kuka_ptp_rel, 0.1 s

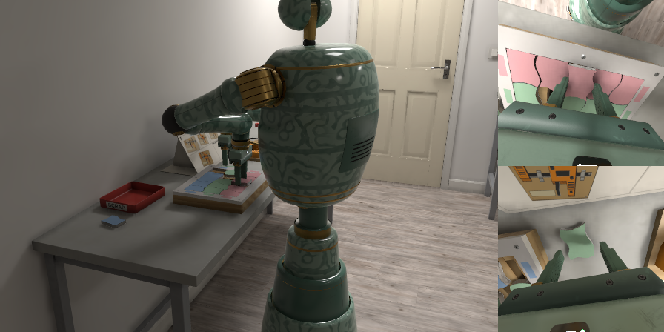R joints 53 8 -44 52 71 -109 37, 555 -154 48, 0 -1 -100, 42 -91 1, 68. L joints 71 16 -104 108 91 -95 -33, 316 19 72, 1 0 -100, -35 94 0, 46. Torso joints 439. Base. Camera -836 1225 708, 64 -69 -33, -74 -67 -1

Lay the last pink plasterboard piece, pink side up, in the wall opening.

R: PTP_REL {A1 -0.04, A2 -0.40, A3 -0.29, A4 -1.44, A5 -0.83, A6 1.68, A7 -1.15}
L: PTP_REL {A1 -0.22, A2 -0.09, A3 -0.06, A4 -0.27, A5 -0.26, A6 0.14, A7 -0.15}
L: GRIP(36.1)
